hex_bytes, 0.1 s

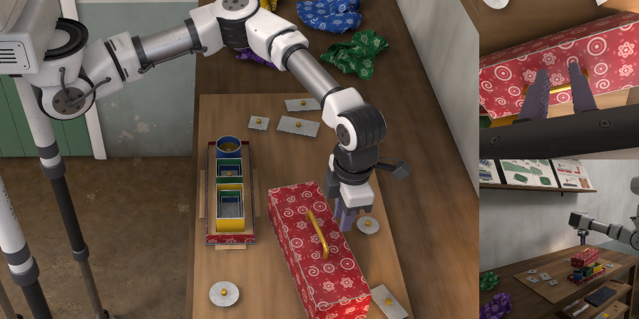R 196 877 758, -1 100 0, 19 1 -98, 23. Base. Camera 1037, 0 69 72, 100 0 0

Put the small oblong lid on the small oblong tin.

8B792980C8007FD7B8C9A800800800
